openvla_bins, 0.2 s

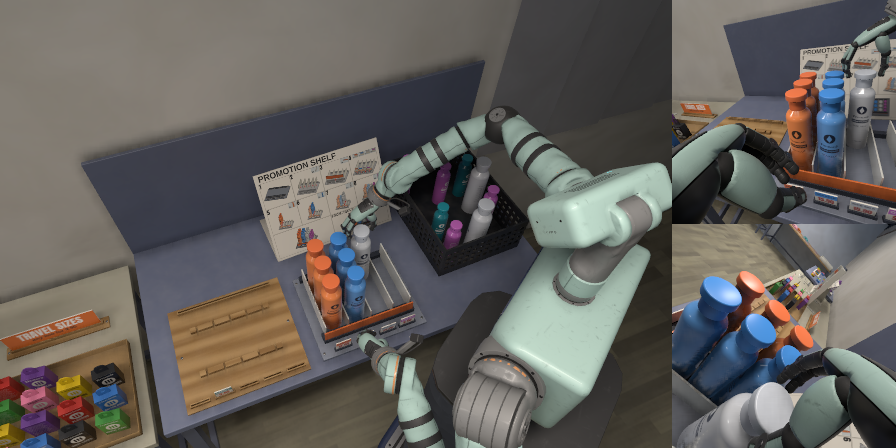R 69 19 1402, 1 62 79, -95 24 -18, 57, tips 12 4 104, 21 73 106, 5 73 106. L 100 280 1205, 29 10 95, 88 36 -30, 13, tips 13 -27 104, 20 -52 106, 6 -52 105. Base. Camera 1348, -1 -62 -79

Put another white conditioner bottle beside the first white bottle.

128 123 121 128 128 128 175 128 128 128 127 128 128 128 128 128 128 128 128 128 128 128 39 128 128 128 128 128 128 128 128 128 128 128 128
